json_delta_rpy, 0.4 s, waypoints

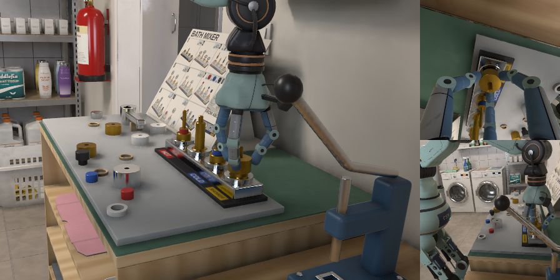R 604 -257 82, 1 -1 -100, -97 22 -1, 37, tips 0 -27 146, 24 13 146, -23 13 146. Base. Camera 239 -889 325, 42 86 -28, 91 -42 5

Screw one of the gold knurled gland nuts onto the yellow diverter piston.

{"arm": {"position": {"x": -0.2, "y": -0.4, "z": -0.5}, "rotation": {"roll": 0.0, "pitch": 0.1, "yaw": 2.1}, "grip": 0.30, "thumb": {"thumb_x": 0.0, "thumb_y": -2.7, "thumb_z": 0.0}, "index": {"index_x": 1.9, "index_y": 1.7, "index_z": 0.1}, "middle": {"middle_x": -3.5, "middle_y": 2.0, "middle_z": 0.1}}}
